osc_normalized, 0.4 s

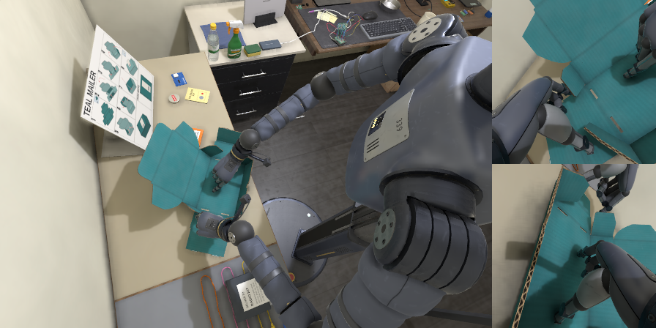R 441 30 831, 27 -3 -96, 12 99 1, 74, tips 14 -14 122, 15 107 123, 6 44 75, -10 40 66, -22 39 60. L 402 211 864, 2 -12 -99, -100 -8 -1, 66, tips 15 8 124, 16 -101 125, 6 -43 75, -10 -40 66, -21 -39 59. Base. Camera 313 380 1747, 6 -44 -90, -92 -38 12

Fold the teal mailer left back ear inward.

[0.000, 0.000, 0.000, 0.000, 0.000, 0.000, -0.24, -0.001, 0.009, 0.001, 0.007, -0.016, 0.006, 0.000, 0.000, 0.000, 0.000, 0.000, 0.000, 0.000, 0.000, 0.000, 0.039, -0.369, -0.112, 0.158, 0.024, 0.177, -0.36, 0.000, 0.000, 0.000, 0.004, -0.006, 0.002, 0.000, 0.000, 0.000, 0.000, 0.000, 0.000, 0.000, 0.000, 0.000, 0.000, 0.000, 0.000]
